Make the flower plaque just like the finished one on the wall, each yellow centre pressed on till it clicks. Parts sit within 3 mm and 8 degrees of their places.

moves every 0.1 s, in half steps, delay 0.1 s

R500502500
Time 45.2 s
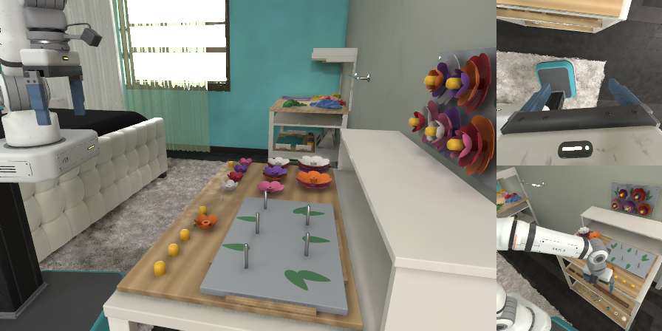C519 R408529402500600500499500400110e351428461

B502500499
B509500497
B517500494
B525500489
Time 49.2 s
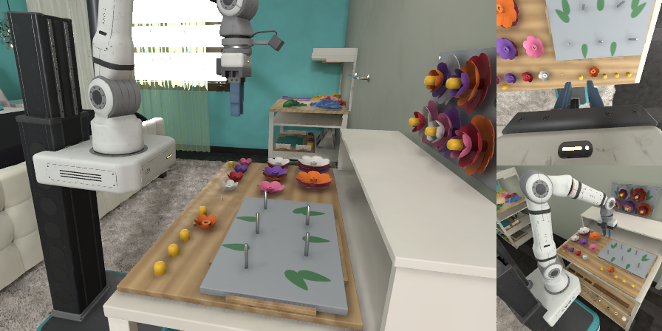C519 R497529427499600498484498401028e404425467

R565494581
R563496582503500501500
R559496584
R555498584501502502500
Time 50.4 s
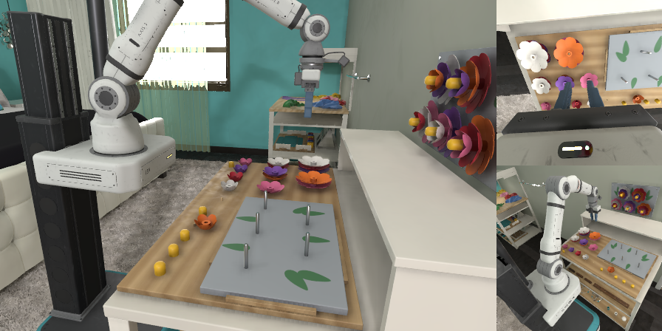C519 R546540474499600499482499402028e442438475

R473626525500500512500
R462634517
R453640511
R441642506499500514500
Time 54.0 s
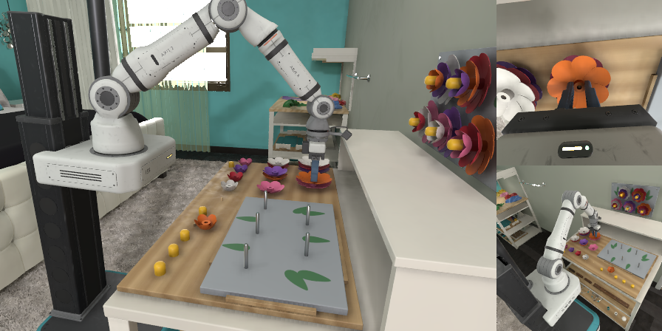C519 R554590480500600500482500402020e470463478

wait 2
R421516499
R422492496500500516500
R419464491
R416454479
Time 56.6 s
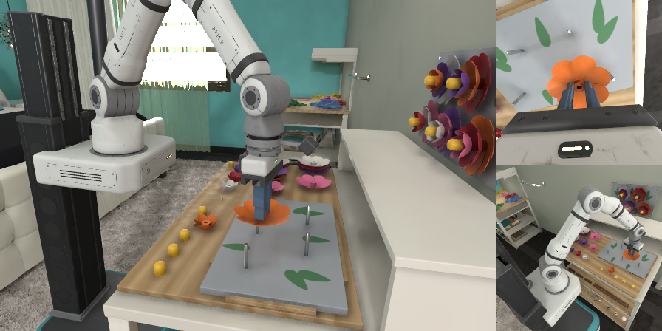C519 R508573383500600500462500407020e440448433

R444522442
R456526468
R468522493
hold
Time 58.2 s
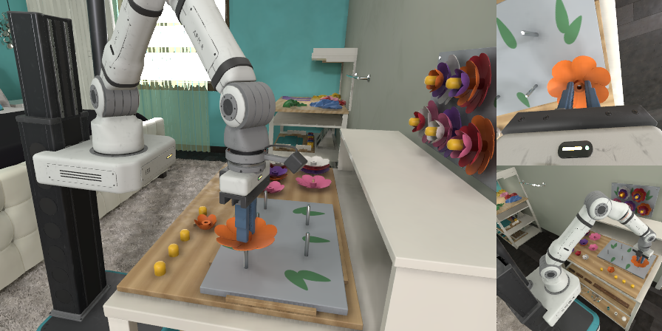C519 R501576369499600500462500408020e438452424

R478526515
R478526515505500501500
R478526517
R478526517
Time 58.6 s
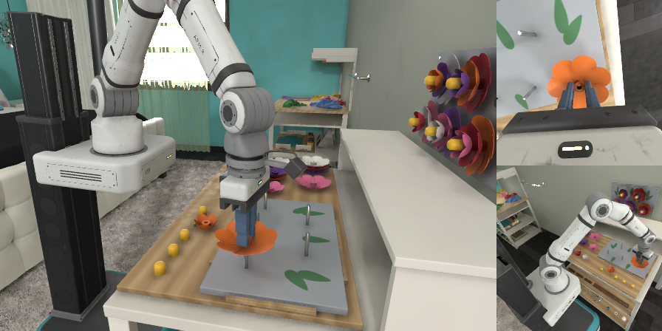C519 R502578369500600500462500408020e438453423

R478526517
R478528517
R476528518
R476526518
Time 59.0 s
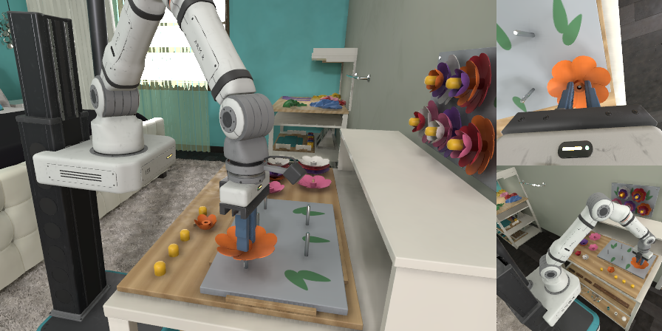C519 R502580369500600500462500408020e439454422

R476526518
R478526517
R478526517
R478526517
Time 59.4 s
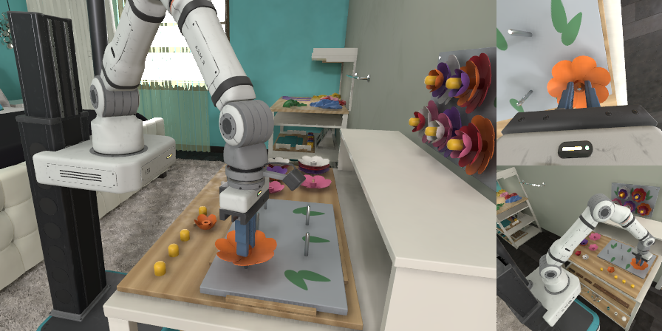C519 R502583369500600500462500408020e440455421

R478526517
R478526517
R478526517
R476526518
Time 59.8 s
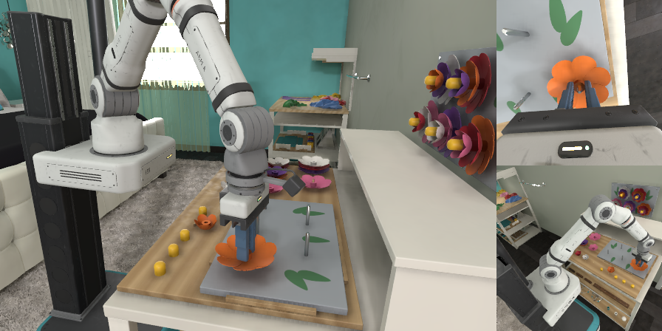C519 R502585369500600500462500408020e441457420

R476526518
R476526518
R476526518
R478526517
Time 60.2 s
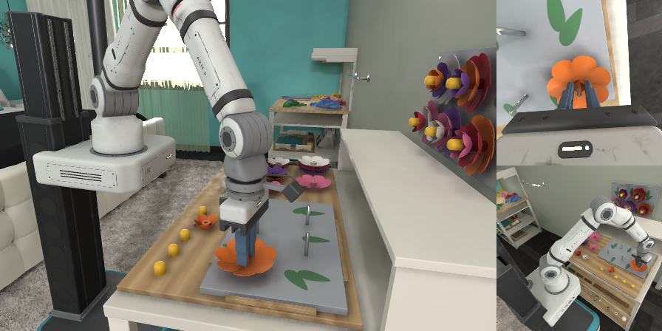C519 R502588369500600500462500408020e442458420

R478526517
R477524520
hold
R478514517
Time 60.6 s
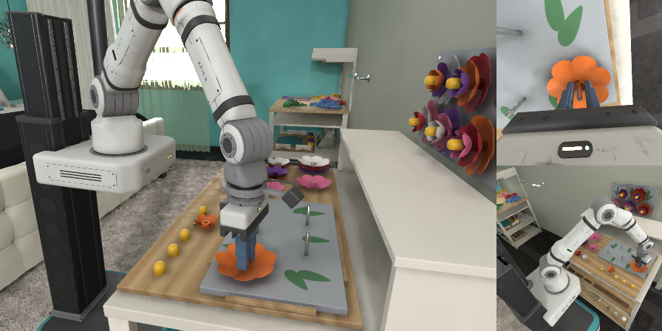C519 R502590369500600500462500408020e442459419

hold
hold
R478514517505500504510
R478514517505500504507
hold
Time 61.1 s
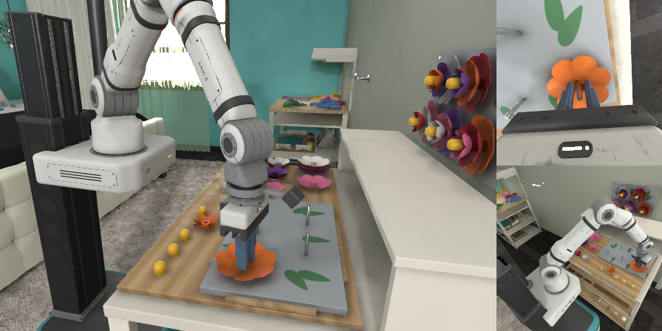C519 R502590369500600500462499408020e443459419

hold
R478502517
R478482517
R477456520
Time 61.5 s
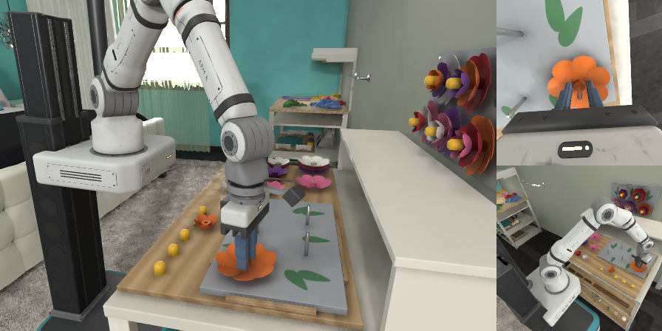C519 R502588369500600499462499408027e442459419

R477432525
R488430544
R502450575
R511478600507498505500
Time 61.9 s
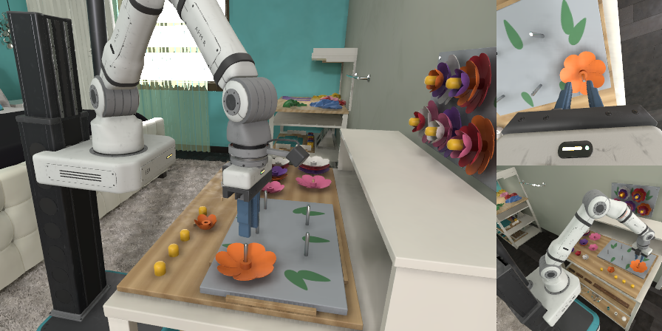C519 R504572373500600499462499408027e438451426

R515496611508494507500
R514508617507492508500
R514516617506492506500
R510520619506494506500
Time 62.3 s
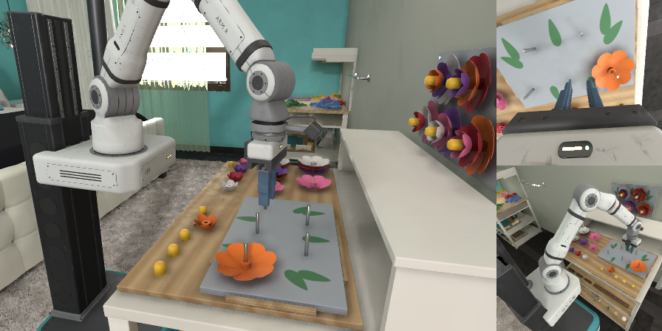C519 R513568393500600499466499406027e439445437

R508520615507494508500
R506522614507494508500
R505524613507494508500
R503524614506496510500
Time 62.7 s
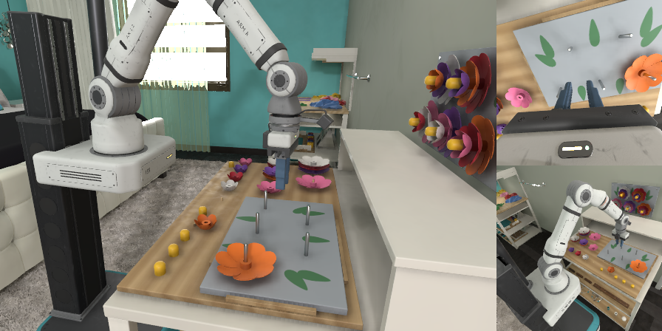C519 R523568414500600499470499405027e443443447

R500524613506496510500
R497526612503494510500
R495524609503494510500
R493524608504494511500
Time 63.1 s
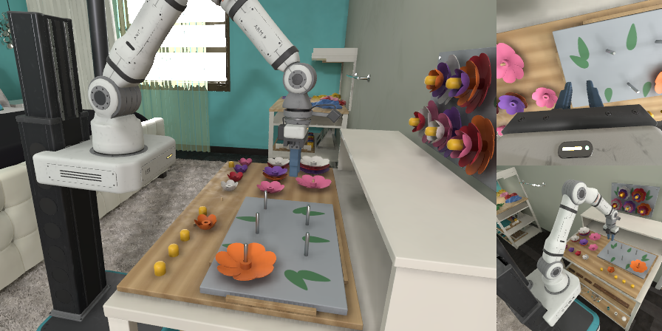C519 R532568435500600499473499404027e447444456

R492526606504494511500
R491528604502494512500
R488530604502490512500
R484538601502490512500
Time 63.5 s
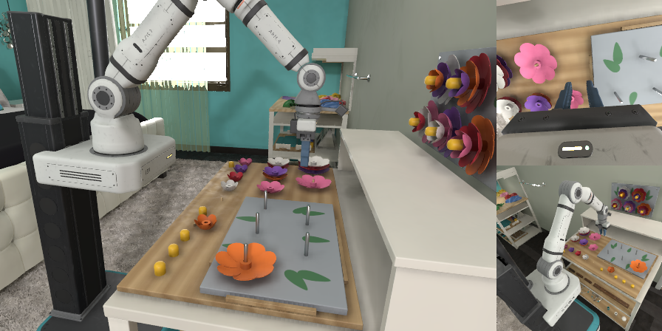C519 R542568455500600499478499402027e453446466

R482548598501494513500
R476568587
R467592574500500516500
R455600551
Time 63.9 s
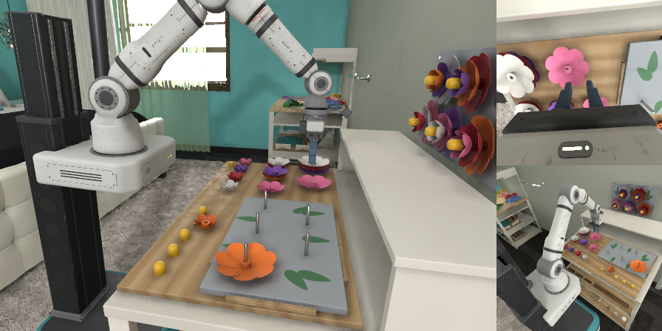C519 R551574475500600499482499402027e460452475

R442596524
R430576506
R426554499
hold
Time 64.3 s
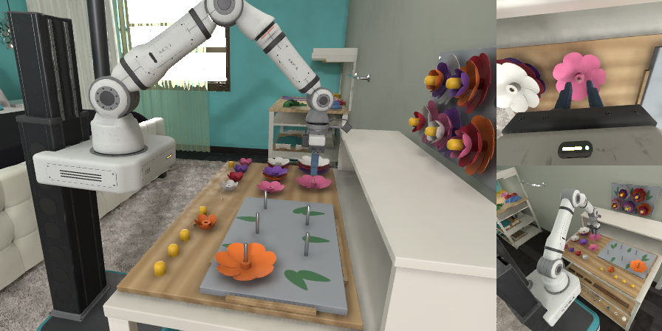C519 R554585480500600500482500402027e467460478

hold
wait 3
R425536497
hold
hold
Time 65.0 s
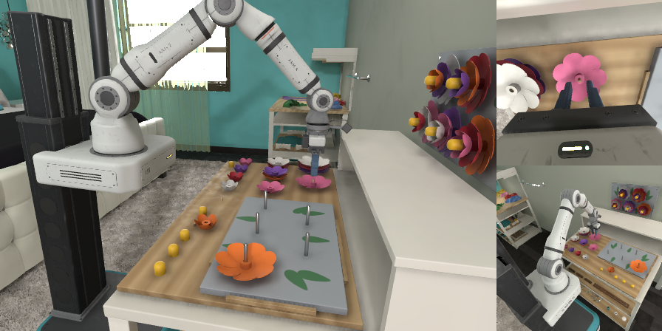C519 R554585480500600500482500402027e468460478

hold
R420554497
R420572497
R420580497
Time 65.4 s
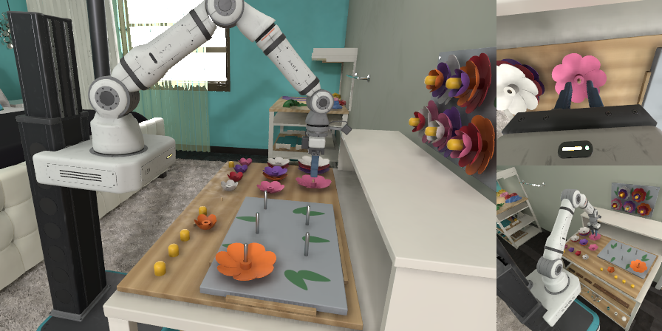C519 R554587480500600500482500402027e468461478

R421576499499500519500
R421562499
R423548498498500517500
hold
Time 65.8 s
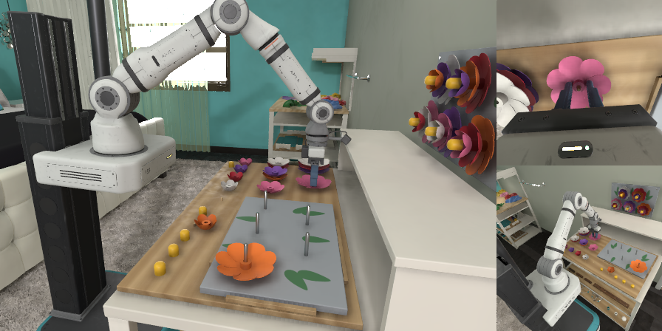C519 R554593480500600500482500402027e471465478

hold
R418538498499500519485
hold
hold
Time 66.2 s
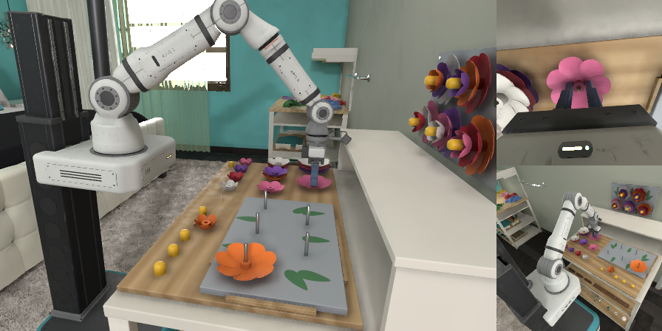C519 R554593480500600500482500402022e471465478

R419540500498500517500
hold
hold
hold
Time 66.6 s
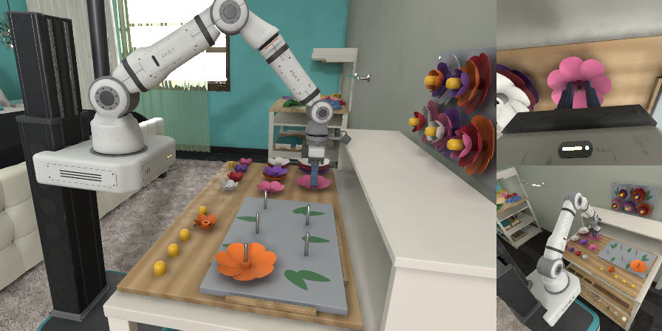C519 R554593480500600500482500402021e471465478

R418516498
R421488499
R423454498
R420440493498500517500
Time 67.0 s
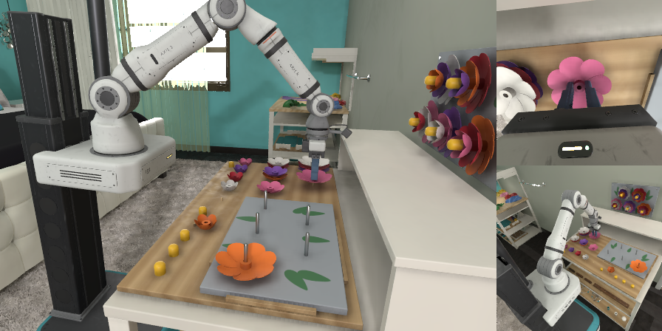C519 R554586480500600500482500402021e469462478

R400458465500500516500
R378490436
R369512420501500513500
R368520419
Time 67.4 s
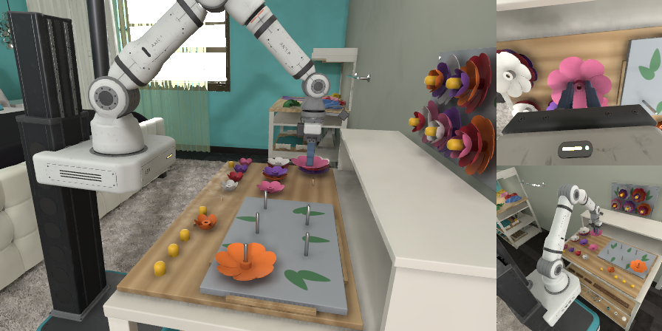C519 R547574470500600500482500402021e460452475

R372522421500502512500
R376522421
R379520422501500511500
R383520424503500510500
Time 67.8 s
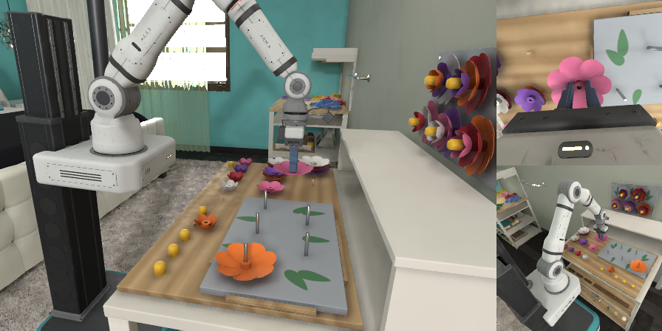C519 R532573452501600500481500402021e451444466

R387518424
R395518429502500508500
R412522447
R431524468
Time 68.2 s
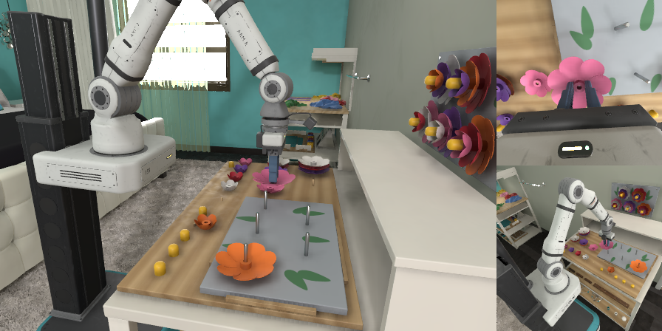C519 R517573434501600500481500402021e443440457

R450522489
R463516503
hold
hold
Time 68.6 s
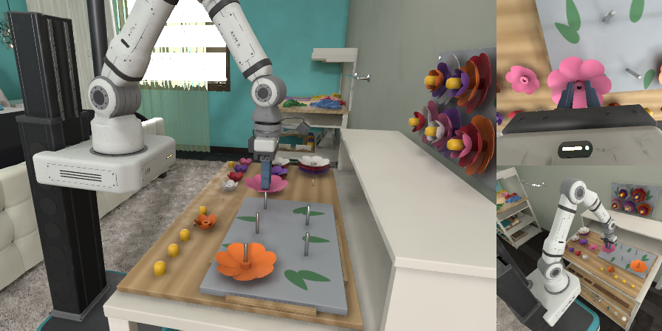C519 R513575430500600500481500402021e442440454

hold
hold
R469516511
R469522511
R469526511
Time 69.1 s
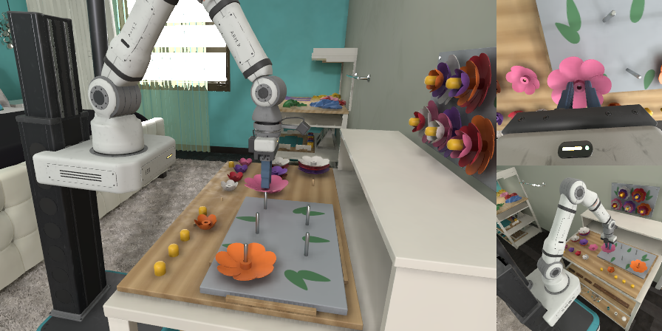C519 R513575430500600500481500402021e442441454

R469526511
R469532511
R469538511
R469542511
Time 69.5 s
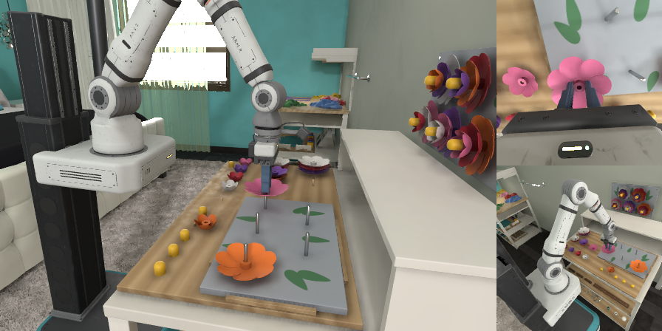C519 R513579430500600500481500402021e444442454

R469542511
R468542509
R468542509
R468536509
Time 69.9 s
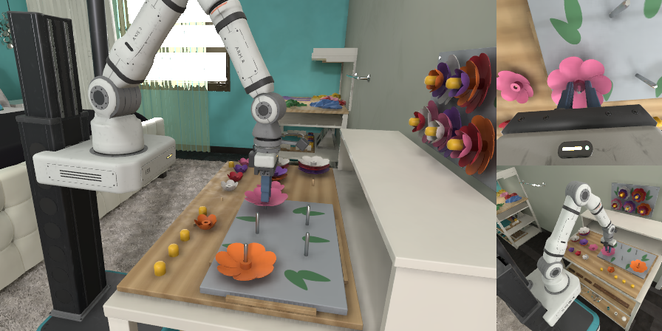C519 R513586430500600500481500402021e449446452

R469528511
R469520511
hold
hold
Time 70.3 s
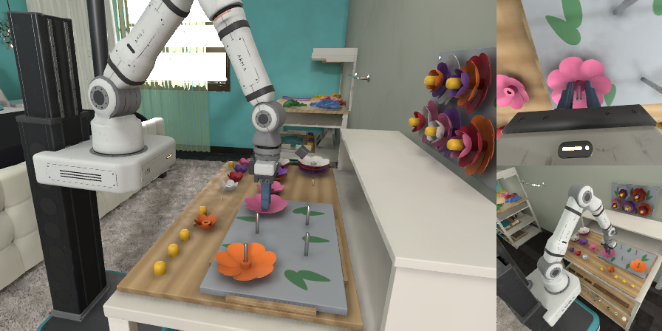C519 R513590430500600500481500402021e451448451

R468510512503500505510
R468510512503500505506
hold
hold
R467508510
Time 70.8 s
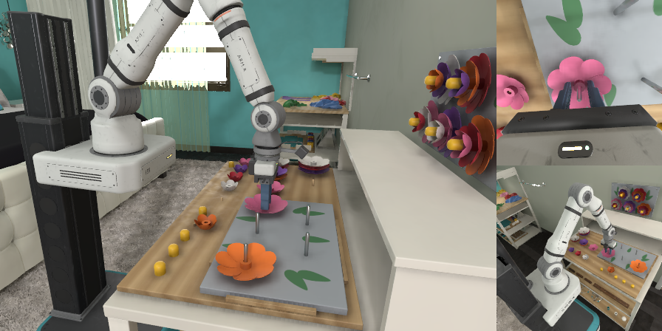C519 R513590430500600500481500402027e451448451

R467490510
R469468511
R472440516
R475426526
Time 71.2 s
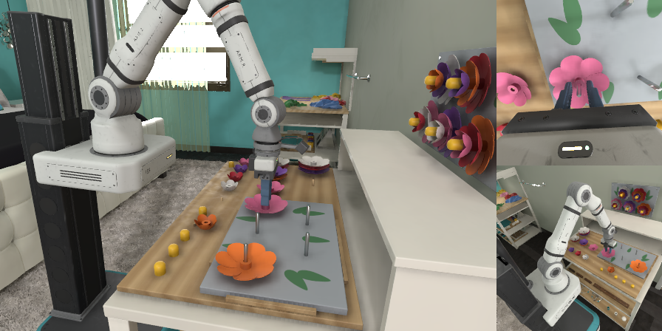C519 R514585430500600500481500402027e448446452

R489450557
R503490586502500508500
R515514602
R513518603503500510500
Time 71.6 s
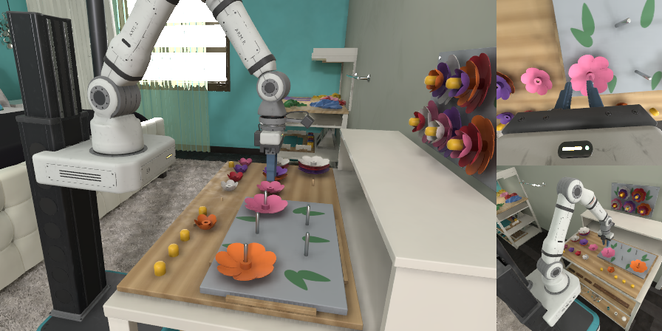C519 R518573439501600500481500402027e443440459

R510518602503500510500
R511520600501500509500
R508524599
R505524596501500511500
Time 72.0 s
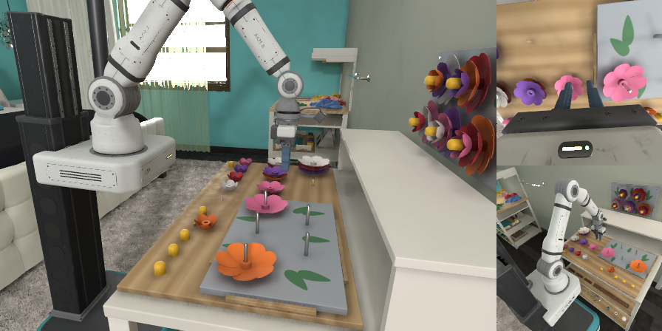C519 R530573460500600500481499402027e449443469

R501524594
R500526592500500512500
R497530592498500513500
R496532590
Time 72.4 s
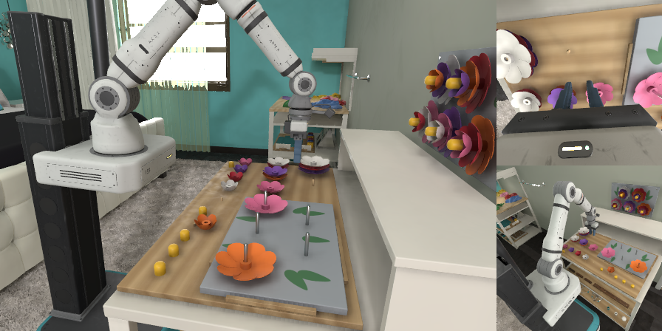C519 R541573480500600500481500402027e455448478

R494532586498498513500
R488536583497498515500
R481550580
R474564570496500516500
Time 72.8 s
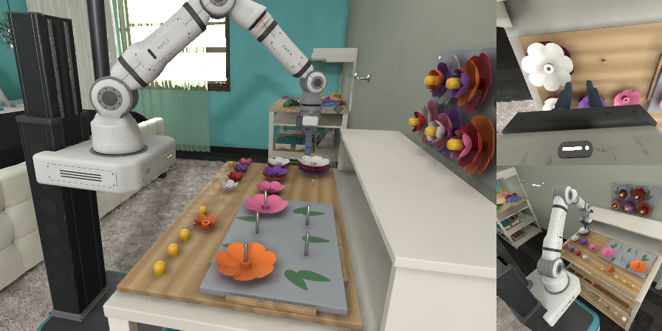C519 R553573500499600499482499402027e462456488

R458574543
R441578513
R429566492
hold
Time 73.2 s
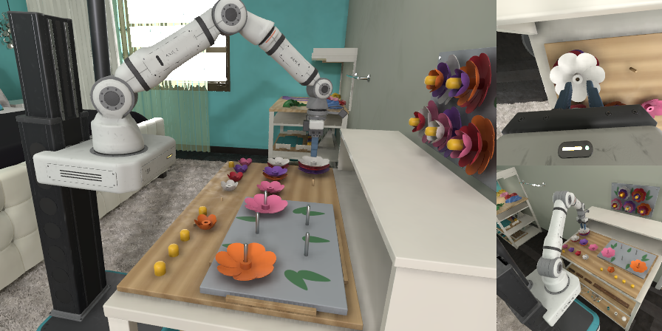C519 R560580513500600499482499402027e469465495

R419540484495500519500
hold
hold
R416552481
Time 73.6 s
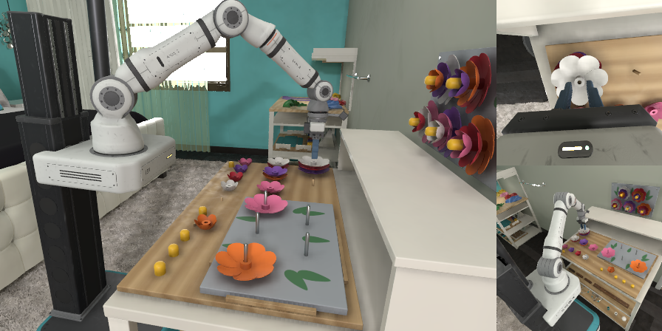C519 R561581513500600500482500402027e470466495

R416562481
R416568481
R417566483
hold
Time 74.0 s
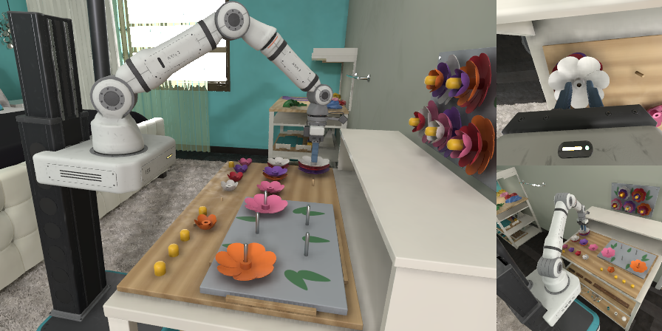C519 R561584513500600500482500402027e471468495

R417548483
hold
R414542482495500519485
hold
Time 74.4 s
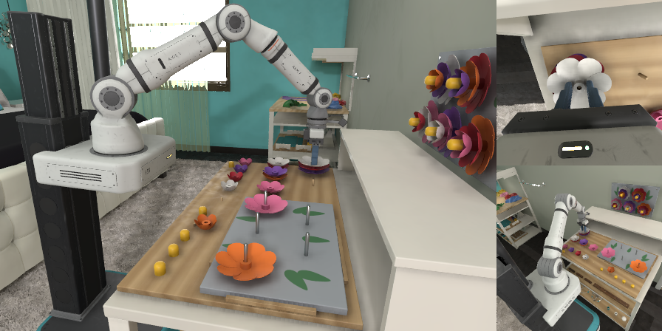C519 R561586513500600500482500402027e472469495

hold
hold
hold
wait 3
R417520483
